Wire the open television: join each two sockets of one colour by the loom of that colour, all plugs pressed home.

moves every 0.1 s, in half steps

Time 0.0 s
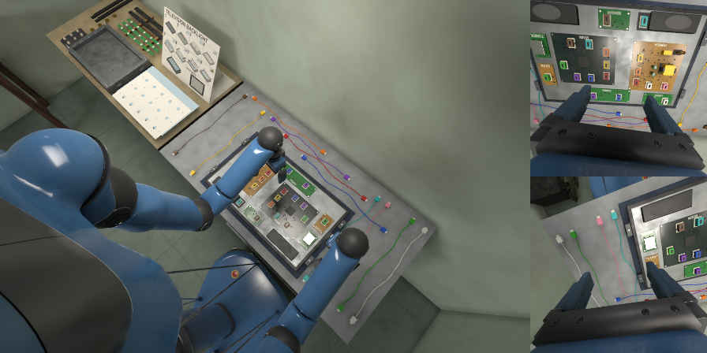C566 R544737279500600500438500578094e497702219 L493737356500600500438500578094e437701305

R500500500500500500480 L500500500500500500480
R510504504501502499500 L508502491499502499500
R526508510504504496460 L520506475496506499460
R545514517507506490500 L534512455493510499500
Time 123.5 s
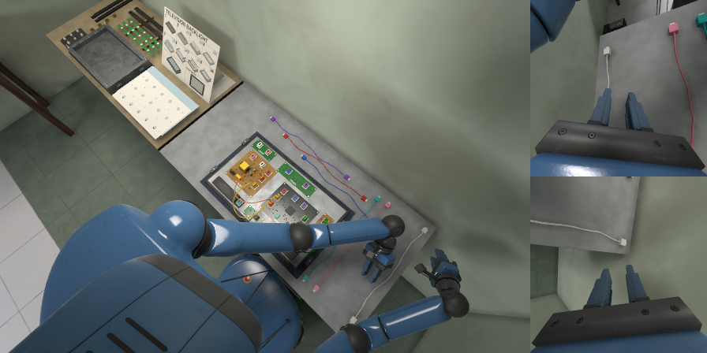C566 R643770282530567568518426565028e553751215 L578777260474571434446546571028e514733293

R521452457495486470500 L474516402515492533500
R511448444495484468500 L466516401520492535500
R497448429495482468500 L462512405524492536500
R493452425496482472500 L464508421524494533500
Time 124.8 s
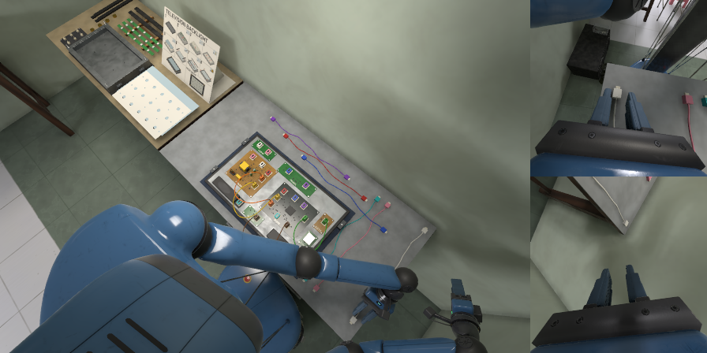C566 R643753257537559572478431568028e551755203 L567780231450571450430500571028e518725272

hold
L491504489
L482512481
L484524482
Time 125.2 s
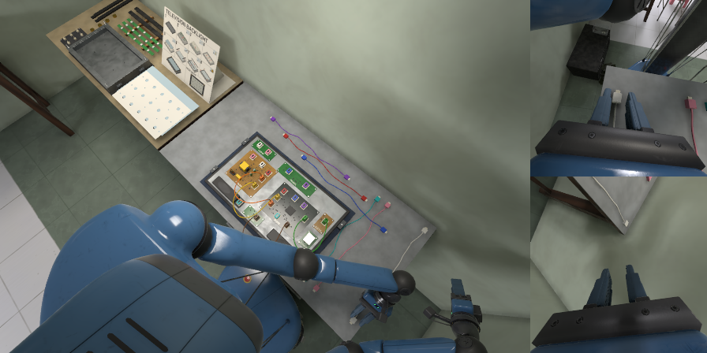C566 R643753257537559572478431568028e551755203 L564782228450571451430500571028e516728271

L493530490500498500500
L497528497
L499520501
L501512501
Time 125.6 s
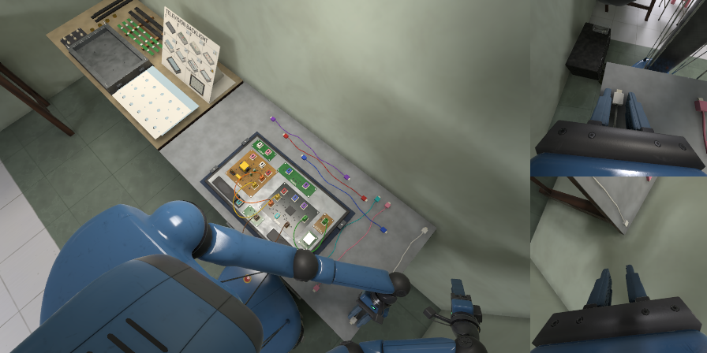C566 R643753257537559572478431568028e551755203 L564787228451571450429500570028e516729270

L500506500
L500502500
hold
hold
L500502500500500500472
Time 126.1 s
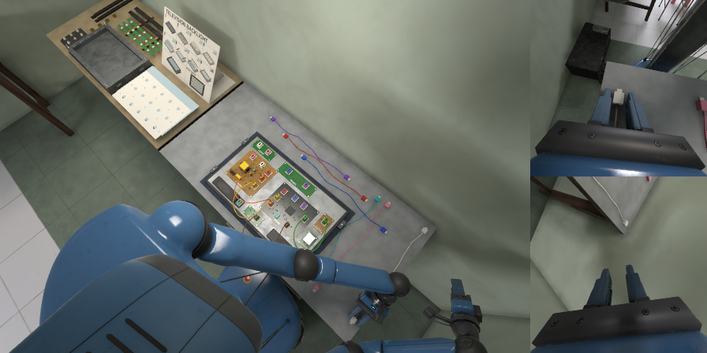C566 R643753257537559572478431568028e551755203 L564788228451571450429500570028e516728270

hold
hold
hold
hold
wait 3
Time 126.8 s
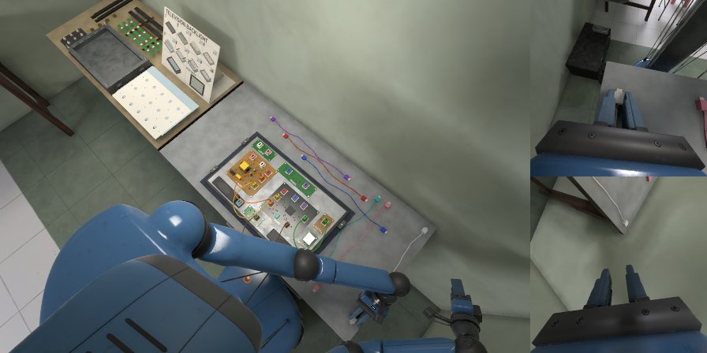C566 R643753257537559572478431568028e551755203 L564788228450571450429500570017e517727270

R493480510498492496500 L506486505
R487458523495484493500 L512472514
R483442545492478488500 L512464522494498503500
R481434562489474482500 L509466525487494505500
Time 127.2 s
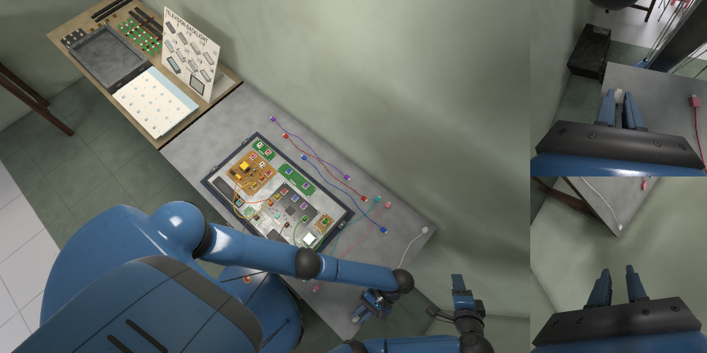C566 R641745262533559574467434568028e554752205 L566783230450570449428500570017e518726272

R481430562489470476500 L511464521483484512500
R485440552489468474500 L512466511484470518500
R500490538489468476500 L509478505495462520500
R518542530488470481500 L503494506505458518500
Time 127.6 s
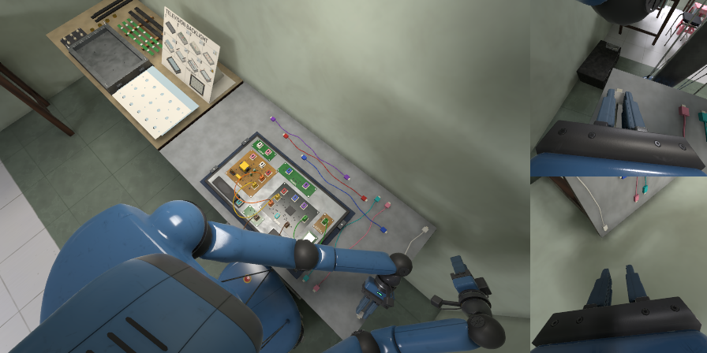C566 R638736274526561575441449562028e560746211 L568776234455560433416497554017e516730278

R537576537485480484500 L496500513505464510500
R546588548482492484500 L488502525500472503500
R539592561481500482500 L483500542497476497500
R527590571478504480500 L482498554494478492500
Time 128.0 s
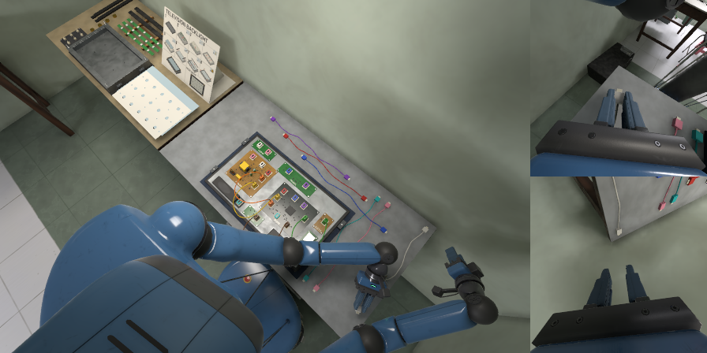C566 R647754284527567570429465561028e561743217 L567776239470559425406494533017e504745283

R510586577475510477500 L487498570495480487500
R499580578475512477500 L493500581495482487500
R490566573479510478500 L496500578497486489500
R485550563485508478500 L497500568498488490500
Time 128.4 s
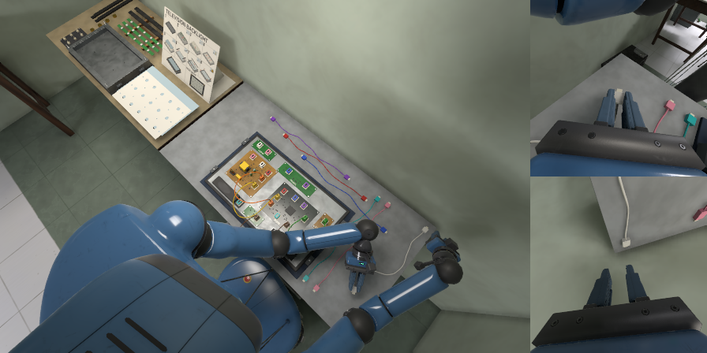C566 R648771301542572555429488570028e556744228 L565776256487558420402504519017e494753292

R483536547489504482500 L496500551500492492500
R487522532491502486500 L494500536498494493500
R494508516 L496500519
hold
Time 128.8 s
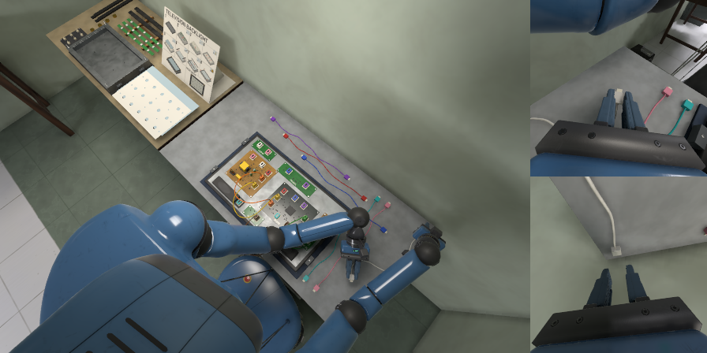C566 R645777308550571549430500571028e552745233 L564776264494558419401509514017e491755295

R500500500
hold
hold
hold
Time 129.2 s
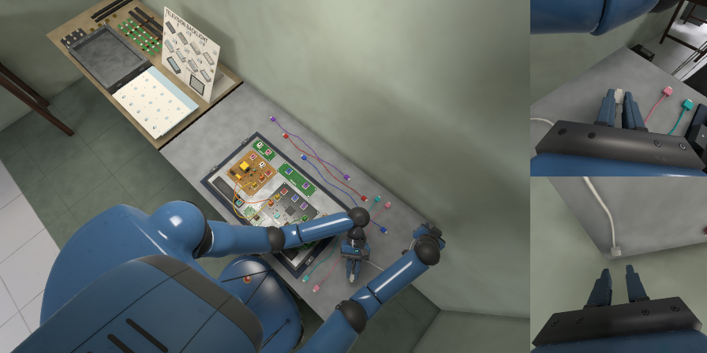C566 R645777308550571549430500572028e552745233 L564776264493558419401508514017e491755295

L500498500
hold
hold
R503516503500496500500
R503534506501494499500
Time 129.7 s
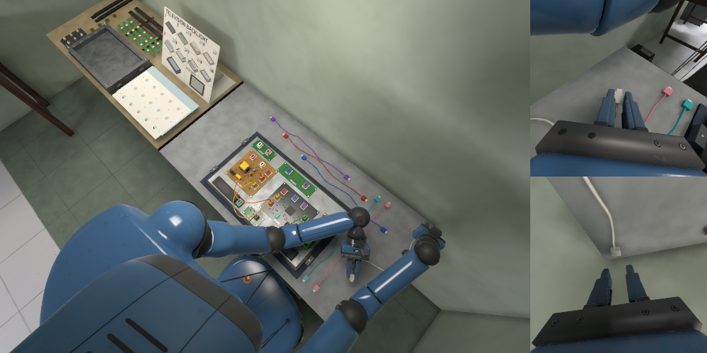C566 R645778309550571550429500571028e552744233 L564776264493558419401508514017e491755295

R503540506501496499500
R501536501500498500500
R500526500
R500518500
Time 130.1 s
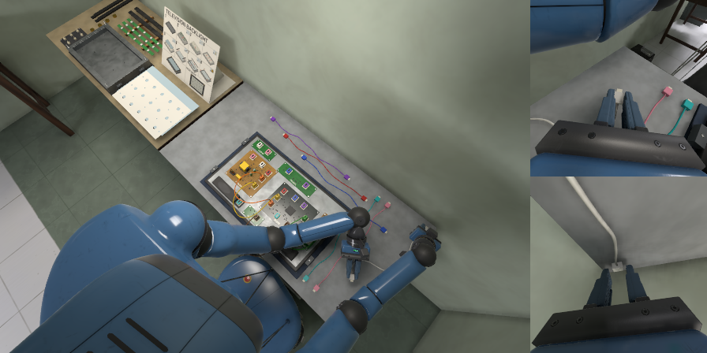C566 R646786309549571551428500569028e552744233 L564776264493558419401508514017e491755295

R499510501
R499506501
R500504500
hold
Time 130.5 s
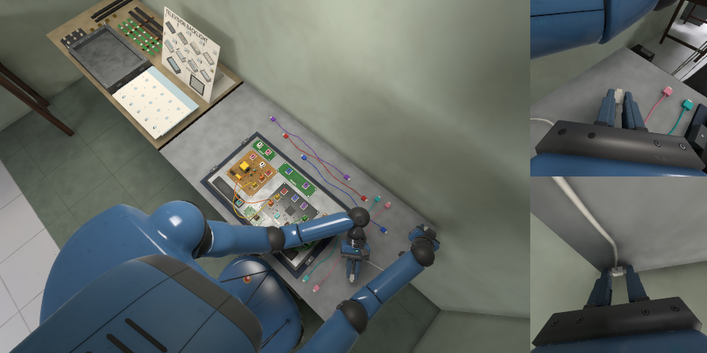C566 R646788310549570551428500569028e552744233 L564776264493558419401509514017e491755295

hold
R500502500500500500472
hold
hold
hold
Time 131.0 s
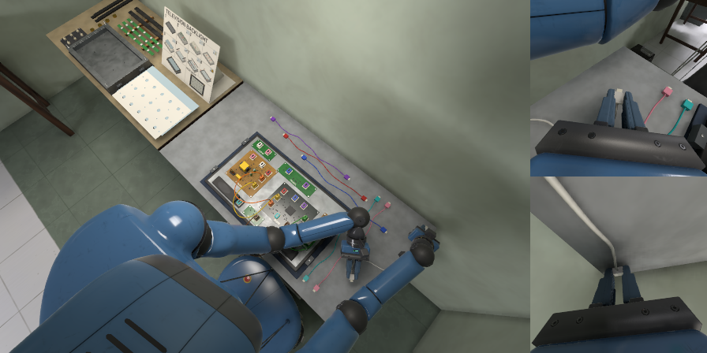C566 R646788309549570551428500569017e552744233 L564776264493558419401508514017e491755295

hold
hold
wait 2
R500498500 L511498518501502496500
R499492499 L524496539502504489500
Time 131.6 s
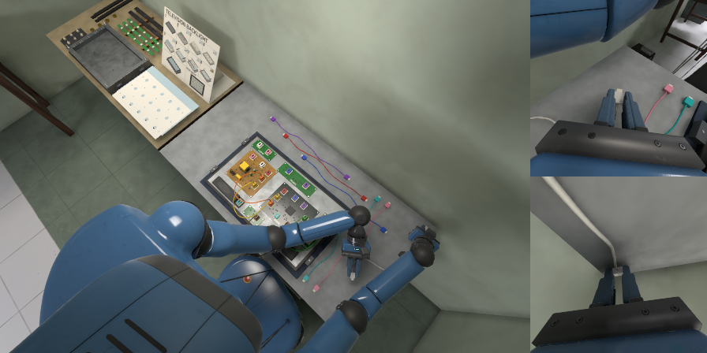C566 R646787309549570551428500569017e552744233 L566776267494559419402511515017e492755296

R499484499 L535494560501504482500
R499482499 L540492578501506479500
R499478499 L539486593502508474500
R501478496 L536484599503508473500
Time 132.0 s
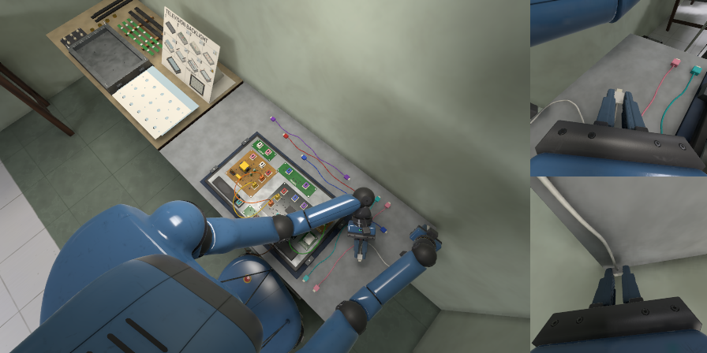C566 R646783309549570551428500569017e552744232 L575774285500559420406528520017e499747304

R507476490500506503500 L528486605505508472500
R516476485503510506500 L518486607503510470500
R526476478505516507500 L508486609504510469500
R533476473505520510500 L500488609506510467500
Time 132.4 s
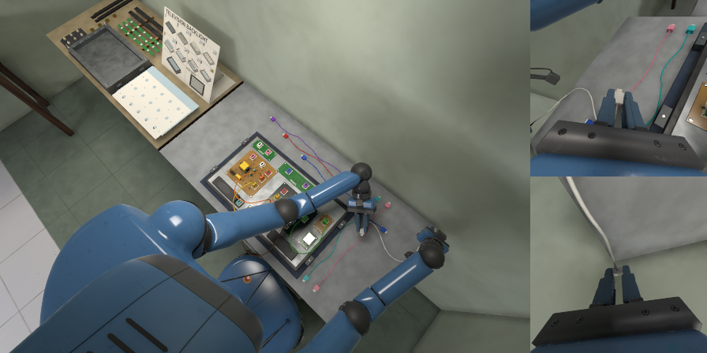C566 R650778305551572548435495576017e554743232 L578771309508560421417548528017e503738316

R530472473506524514500 L490490608507512466500
R522468477509528517500 L486488607509514464500
R505466486511530521500 L480490604513516460500
R491464495512532528500 L477492599515518457500
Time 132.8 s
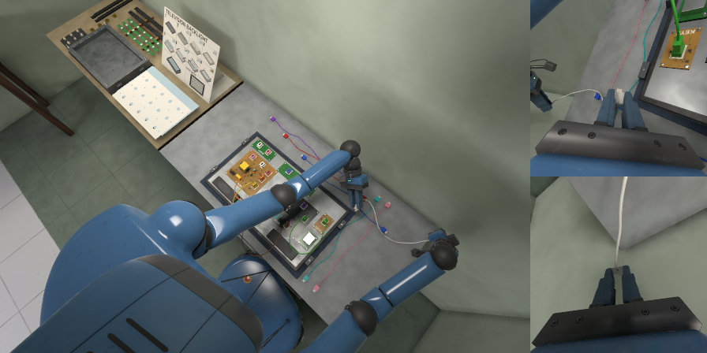C566 R654773301550575543451483586017e558739232 L575769329516562423434565538017e501732328

R478462507513532531500 L474492590518522457500
R464466516513528531500 L472492583520522458500
R454466523513524531500 L472492575521522460500
R450468527513522531500 L472490572523522461500
